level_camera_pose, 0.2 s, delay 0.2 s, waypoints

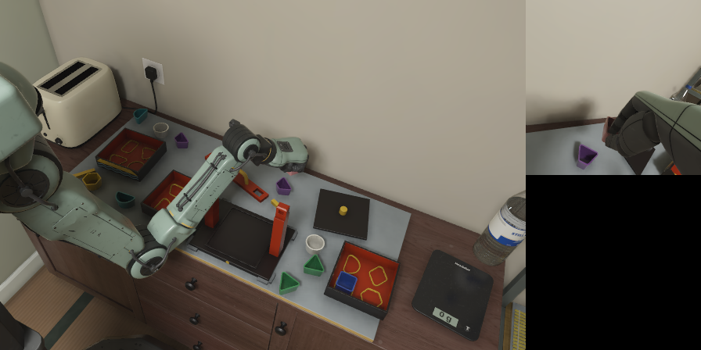R 130 847 842, 12 96 26, 91 -21 35, 0, tips 20 50 148, 22 67 150, 8 53 76, -13 51 68. Base. Camera 1798, 5 72 69, 100 -7 0
R533712460512596526591479535000t500500500i500500500m500500500r500500500 B500500500

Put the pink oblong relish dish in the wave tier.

R508713468509596527588480543001t501511496i501489496 B501500500
